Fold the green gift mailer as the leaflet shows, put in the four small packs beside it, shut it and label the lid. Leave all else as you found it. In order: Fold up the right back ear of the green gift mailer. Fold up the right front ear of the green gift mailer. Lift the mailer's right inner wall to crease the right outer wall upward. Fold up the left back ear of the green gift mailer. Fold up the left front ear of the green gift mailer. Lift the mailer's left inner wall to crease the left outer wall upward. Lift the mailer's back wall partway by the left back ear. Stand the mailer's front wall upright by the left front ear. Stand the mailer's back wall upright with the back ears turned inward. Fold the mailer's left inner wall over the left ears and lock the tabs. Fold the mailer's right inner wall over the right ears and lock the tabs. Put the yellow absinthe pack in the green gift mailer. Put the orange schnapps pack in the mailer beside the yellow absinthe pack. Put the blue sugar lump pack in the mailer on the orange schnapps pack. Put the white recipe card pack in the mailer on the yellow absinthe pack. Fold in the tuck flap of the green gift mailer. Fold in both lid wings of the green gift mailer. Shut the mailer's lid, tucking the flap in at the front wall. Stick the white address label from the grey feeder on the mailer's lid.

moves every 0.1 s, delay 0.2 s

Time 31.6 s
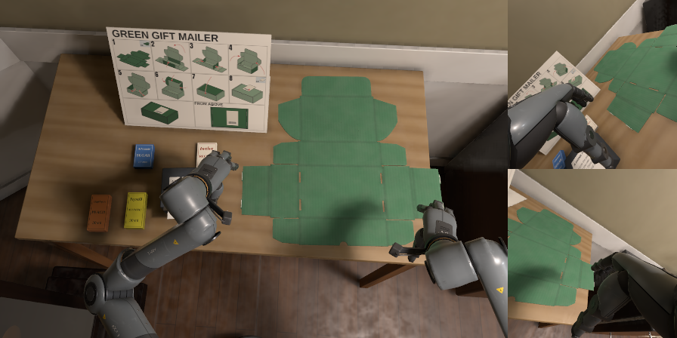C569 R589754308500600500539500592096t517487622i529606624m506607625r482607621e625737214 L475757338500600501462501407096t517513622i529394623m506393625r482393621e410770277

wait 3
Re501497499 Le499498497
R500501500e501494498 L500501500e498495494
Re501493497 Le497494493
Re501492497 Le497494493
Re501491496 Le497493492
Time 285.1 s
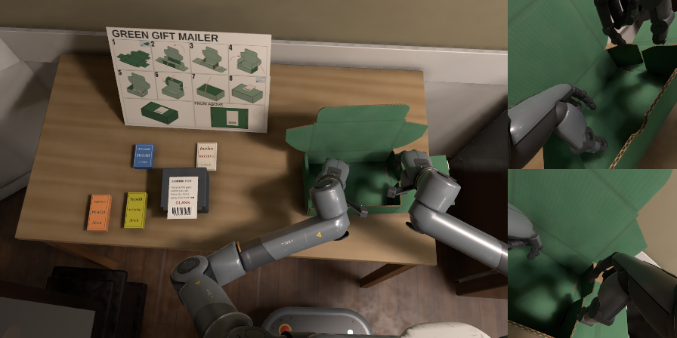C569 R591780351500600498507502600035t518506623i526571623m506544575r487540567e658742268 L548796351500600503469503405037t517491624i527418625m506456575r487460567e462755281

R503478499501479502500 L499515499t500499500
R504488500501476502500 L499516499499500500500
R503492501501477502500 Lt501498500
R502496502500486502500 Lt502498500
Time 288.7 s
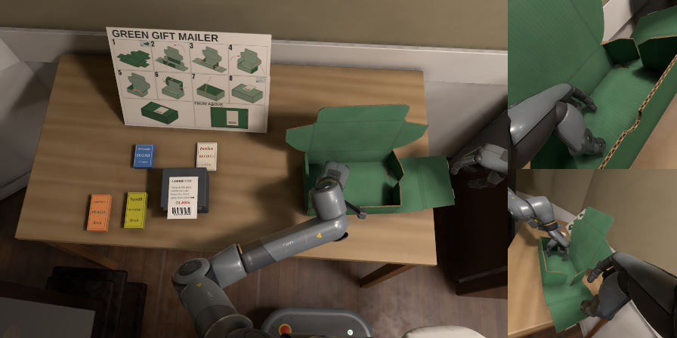C569 R627766345466594498432477570021t517520623i526572625m506544575r487540567e675719245 L549799351501600501468502405035t515491623i526422624m506456572r487459564e463756280

R524544497493515508500
R513546499493513511500 Li500498500
R502544501494510512500 Lr500500501
R488530503496506509500
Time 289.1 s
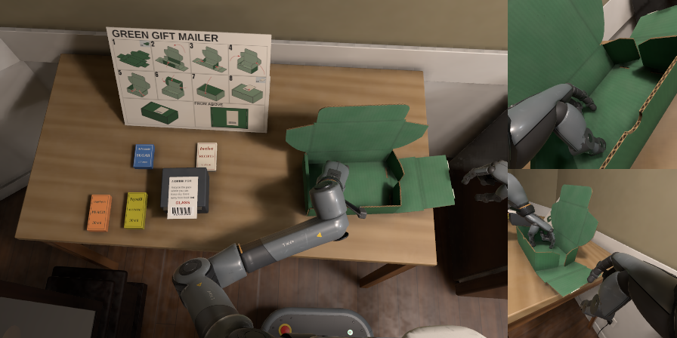C569 R639784343455589498454479586021t517520623i526572625m506544575r487540567e674724239 L549799351501600501468501405036t515491623i527420625m506456573r487460565e463756280

R479512504499502505500
R478498505501498502500
R482490505504494501500
R483484506507489501500e499500507
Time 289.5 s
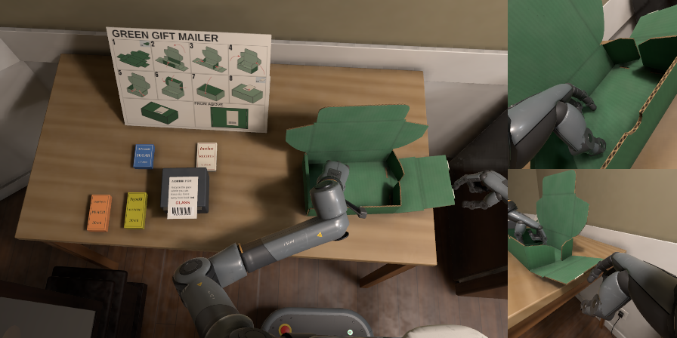C569 R635797343443582498465478591021t517520623i526572625m506544575r487540567e670735240 L549799351501600501468501405037t515491623i527420624m506456573r487460565e463756281

R480482507509486501500i500504501e497504511
R480482508510484501500i500505501
R482484509511484502500 L496515500
R485485510511484503500i500503500
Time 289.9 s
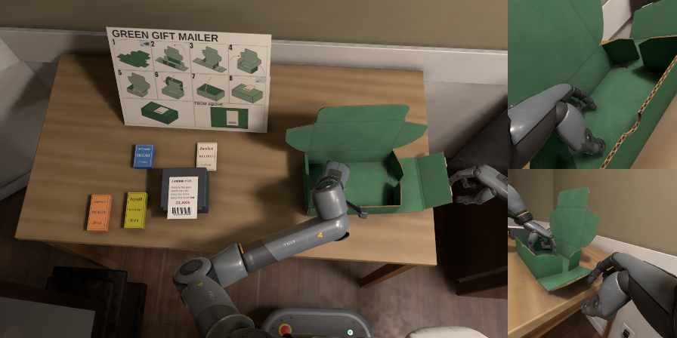C569 R629790345442581499455469584020t517520623i526570625m506544575r487540567e669736242 L549799351501600501468501405037t514491623i527419624m506456573r487460565e463756281

R487487509511485503500i500503500 L497515499
R485488508511485503500
R481489508511485503500 L497515499
R473487507509488503500i500503501
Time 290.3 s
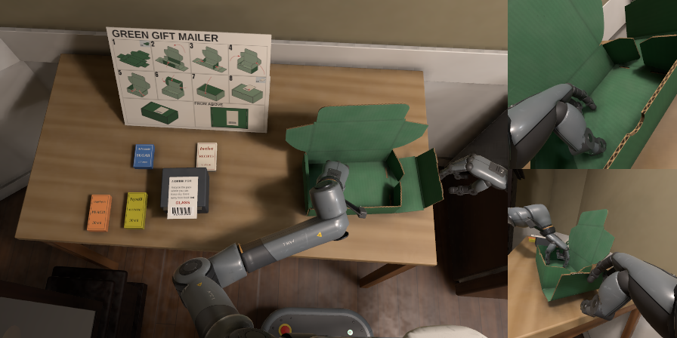C569 R621783348439579498439454564021t517520623i526572625m506544575r487540567e665741250 L549799351501600501468501405037t515491623i527419624m506456573r487460565e463756280

R466487504506492504500
R461489502505494504500i500503501e494505508
R459493502505494504500i500499500
R462499503506492503500
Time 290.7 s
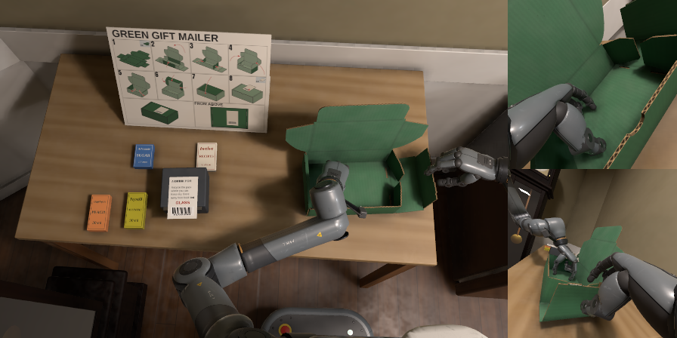C569 R610777350436577498431444546022t517520624i526574625m506544575r487540567e661744256 L549799351501600501469501405037t515491623i527419624m506456573r487460565e463756280

R467506504508491502500t501503500i500498499
R475515506508490500500
R482520507508491498500t501503500
R488518505507493493500t500502500
